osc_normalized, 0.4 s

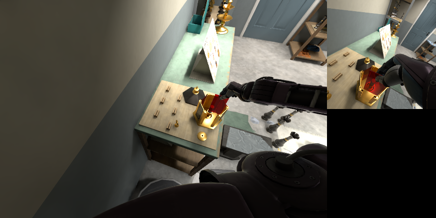R 386 -380 269, 21 27 -94, 79 -61 0, 0, tips 13 34 104, 20 42 105, 5 42 105, -8 36 47, -18 35 42. Base. Head -18 56. Camera 117 -26 718, 53 -17 -83, -31 -95 0

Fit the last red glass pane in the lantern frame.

[-0.012, 0.016, -0.049, 0.010, -0.018, 0.014, 1.00, 0.000, 0.000, 0.000, 0.000, 0.000, 0.000, 0.000, 0.000, 0.000, 0.000, 0.000, 0.000, 0.000, 0.000, 0.000, 0.000, 0.000, 0.000, 0.000, 0.000]
